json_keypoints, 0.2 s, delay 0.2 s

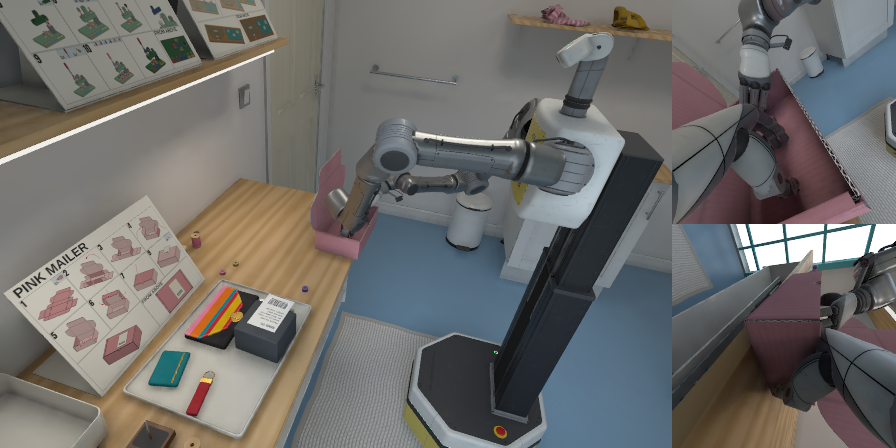R 648 -122 26, 75 -5 -66, 9 100 3, 4, tips 17 39 133, 24 59 133, 6 61 133, -11 62 130. L 613 45 19, 1 -1 -100, 0 100 -1, 57, tips 13 -15 134, 25 -89 136, 6 -86 136, -11 -87 131. Base. Camera 378 1204 851, 20 -81 -55, -96 -28 7
{"right": {"points": [558.0, -115.9, 104.4, 647.3, -133.9, 25.3, 649.5, -109.6, 25.9], "thumb": [16.8, 39.4, 132.7], "index": [23.8, 59.3, 133.3], "middle": [6.3, 60.7, 133.4], "ring": [-11.4, 62.0, 130.4]}, "left": {"points": [612.4, 45.4, 138.6, 613.4, 83.1, 18.3, 613.6, 6.1, 18.8], "thumb": [12.7, -14.6, 134.0], "index": [24.8, -89.0, 135.8], "middle": [6.0, -86.5, 135.6], "ring": [-11.1, -87.0, 131.2]}, "base": [0.0, 0.0, 0.000]}

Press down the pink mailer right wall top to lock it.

{"right": {"points": [558.7, -116.9, 87.0, 650.9, -136.4, 11.4, 653.2, -108.8, 12.2], "thumb": [16.4, 37.2, 132.1], "index": [23.8, 60.3, 133.3], "middle": [6.4, 62.9, 133.6], "ring": [-11.4, 63.0, 130.4]}, "left": {"points": [612.7, 47.0, 127.0, 612.7, 78.0, 7.0, 613.1, 16.0, 7.0], "thumb": [13.8, -18.2, 134.1], "index": [24.9, -85.0, 135.8], "middle": [6.6, -86.3, 136.1]}, "base": [0.0, -0.1, 0.000]}
